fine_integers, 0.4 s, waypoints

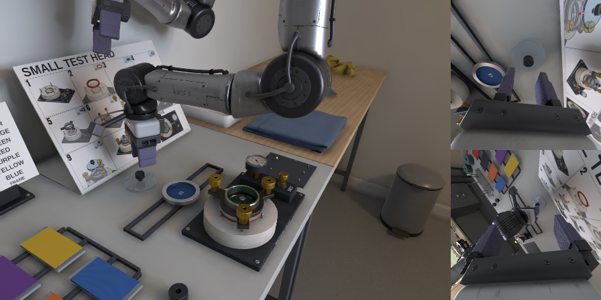R 374 42 314, 3 54 -84, 37 -79 -50, 94. L 298 135 78, 0 0 -100, 40 -91 0, 40. Base. Camera 204 797 464, -13 -87 -49, -99 11 6
37440,4229,31447,-25329,-4729,-1744,9400,29805,13528,7780,-30724,-6477,-22,3966,0,0,0

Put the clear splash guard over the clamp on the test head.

37485,4239,31488,-25327,-4730,-1747,9400,31150,13705,7827,-30720,-6477,-40,3966,-9,-7,1
